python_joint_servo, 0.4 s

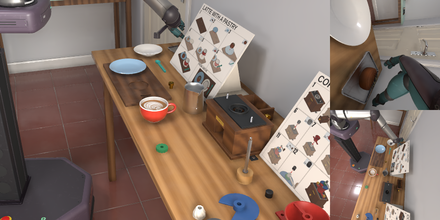R joints -23 84 -5 50 -87 -40 3, 705 369 854, 65 25 -72, -36 93 0, 91, tips 15 -6 125, 24 100 126, 7 100 126, -10 40 66, -21 39 60. Torso joints 806. Base. Camera 463 -1392 1488, 8 86 -50, 100 -8 3
arm.servo_j([-0.405, 1.467, -0.096, 0.874, -1.524, -0.698, 0.050])
arm.gripper.move(0.091)
arm.move_thumb(0.015, -0.006, 0.125)
arm.move_index(0.024, 0.100, 0.126)
arm.move_middle(0.007, 0.100, 0.126)
arm.move_ring(-0.010, 0.040, 0.066)
arm.move_little(-0.021, 0.039, 0.060)
torso.move(0.806)
base.move(0.000, 0.000, 0.000)

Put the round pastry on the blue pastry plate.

arm.servo_j([-0.410, 1.614, -0.123, 0.689, -1.551, -0.696, 0.121])
arm.gripper.move(0.074)
arm.move_thumb(0.015, 0.004, 0.125)
arm.move_index(0.024, 0.089, 0.126)
arm.move_middle(0.007, 0.089, 0.126)
